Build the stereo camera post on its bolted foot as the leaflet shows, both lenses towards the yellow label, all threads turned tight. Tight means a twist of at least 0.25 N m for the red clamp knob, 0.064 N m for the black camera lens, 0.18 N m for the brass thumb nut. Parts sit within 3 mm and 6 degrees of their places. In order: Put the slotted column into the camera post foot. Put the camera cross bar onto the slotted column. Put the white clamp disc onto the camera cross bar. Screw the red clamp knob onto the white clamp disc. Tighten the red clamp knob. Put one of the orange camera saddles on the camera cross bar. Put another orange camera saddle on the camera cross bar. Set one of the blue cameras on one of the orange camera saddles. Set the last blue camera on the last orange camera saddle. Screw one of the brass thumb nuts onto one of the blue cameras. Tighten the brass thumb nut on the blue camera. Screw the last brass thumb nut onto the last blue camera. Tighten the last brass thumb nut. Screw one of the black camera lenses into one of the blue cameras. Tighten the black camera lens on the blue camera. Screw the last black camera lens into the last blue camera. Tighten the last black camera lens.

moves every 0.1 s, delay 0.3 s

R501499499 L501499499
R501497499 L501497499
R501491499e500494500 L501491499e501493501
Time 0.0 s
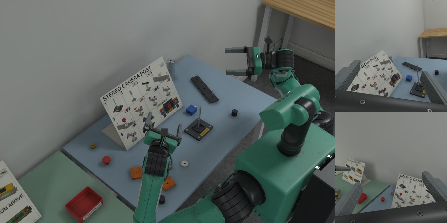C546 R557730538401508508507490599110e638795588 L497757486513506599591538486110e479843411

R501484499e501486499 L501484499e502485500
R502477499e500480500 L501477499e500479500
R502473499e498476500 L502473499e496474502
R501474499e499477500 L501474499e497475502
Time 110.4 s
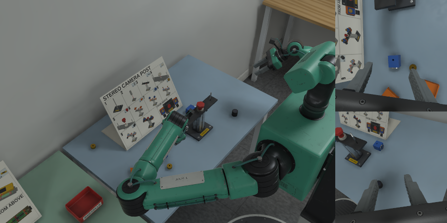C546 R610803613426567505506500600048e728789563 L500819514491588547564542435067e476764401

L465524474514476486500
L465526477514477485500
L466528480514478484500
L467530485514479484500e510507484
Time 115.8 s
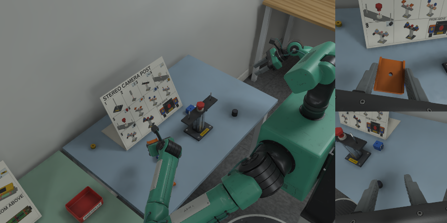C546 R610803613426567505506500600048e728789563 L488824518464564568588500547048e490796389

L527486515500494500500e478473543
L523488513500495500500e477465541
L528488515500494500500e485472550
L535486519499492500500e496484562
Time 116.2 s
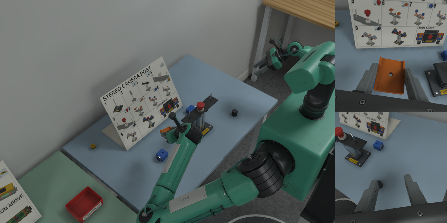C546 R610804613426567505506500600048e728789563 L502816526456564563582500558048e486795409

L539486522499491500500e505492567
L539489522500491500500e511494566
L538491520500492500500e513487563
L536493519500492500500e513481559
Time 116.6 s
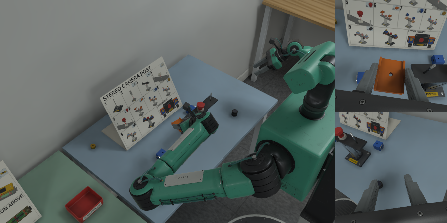C546 R610803613426567505506500600048e728789563 L516811535449564558575500567048e484787434

L529495515500494499500e513478549
L519498509499496499500e509481532
L510498504500498500500e505487518
Le502495507
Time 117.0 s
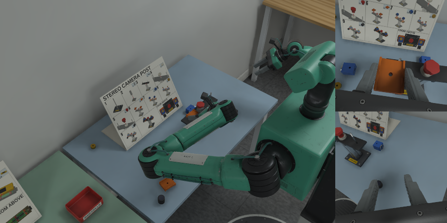C546 R610804613426567505506500600048e728789563 L532808544443564551566499575048e490780459

hold
hold
hold
hold
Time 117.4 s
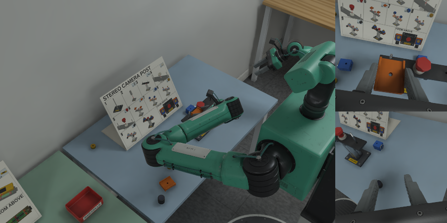C546 R610804613426567505506500600048e728789563 L534808545442564550565500576048e491776464

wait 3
L496500501e498494500
L492500504e496488500
L486499509e495481501
L482500512e494476501
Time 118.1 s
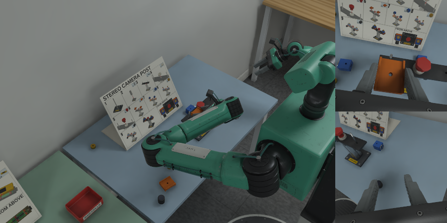C546 R610804613426567505506500600048e728789563 L534808545442564550565499576048e490775464

L482501513e495476502
L485502511e497479503
L490502507e498482503
L495503503e499489502
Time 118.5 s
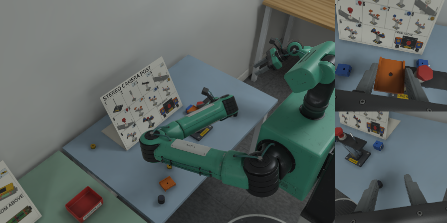C546 R610804613426567505506500600048e728789563 L527809551442564550565500576048e488766464

L498505500e500497501
L499506499e501502501
L500506498
L500504498
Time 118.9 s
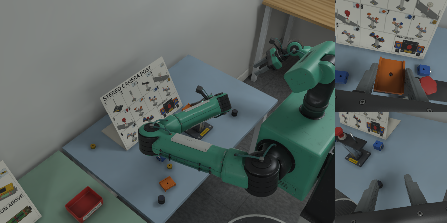C546 R610804613426567505506500600048e728789563 L524810554442564550565499576048e487761465

L500504498
hold
L500500498
hold
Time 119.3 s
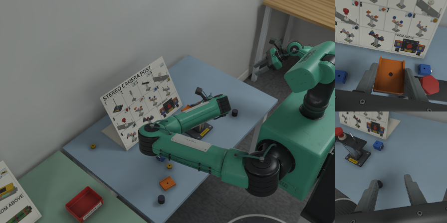C546 R610804613426567505506500600048e728789563 L523813554442564551565499576048e487762465

hold
L500507499498500498500
L500514499497500497500
L499516499498500497500
L499516499498500497500
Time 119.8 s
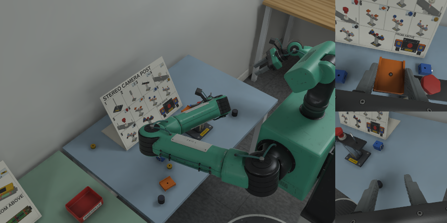C546 R610804613426567505506500600048e728789563 L523814554442564550565499576048e488763465

L500513499498500498500
L500510499
L500506499
L500502499
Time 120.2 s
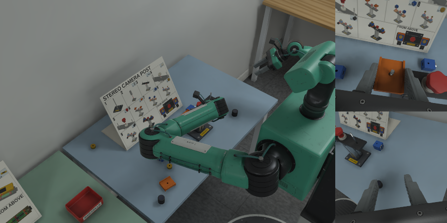C546 R610803613426567505506500600048e728789563 L523821554445569548565499576048e488767464

L500500498
L501500497
L502500497501500501500
L502501497502500502500
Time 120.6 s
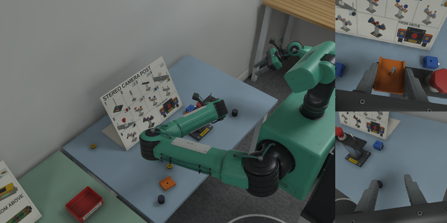C546 R610804613426567505506500600048e728789563 L523824554446569547565500576048e488768464

L501502497503500503500
L501503498503500503500
hold
hold
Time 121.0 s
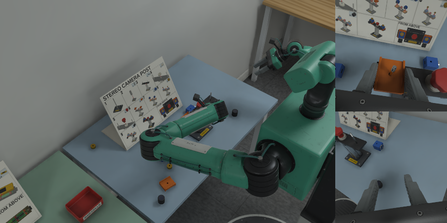C546 R610804613426567505506500600048e728789563 L523824554444567549565499576048e489769464

L501500498500500500500
hold
hold
L500500498500500500515
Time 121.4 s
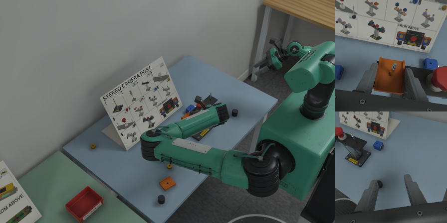C546 R610804613426567505506500600048e728789563 L523825554442564550565499576048e489770465

hold
hold
L500498498e500496502
L503495496
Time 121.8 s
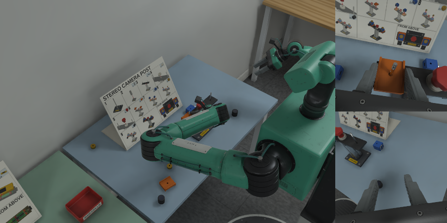C546 R610804613426567505506500600048e728789563 L524825554442564551565499576060e489770465

L507491493
L513485488e500482507
L516480482500499499500e499475508
L512482477500497495500e495485497
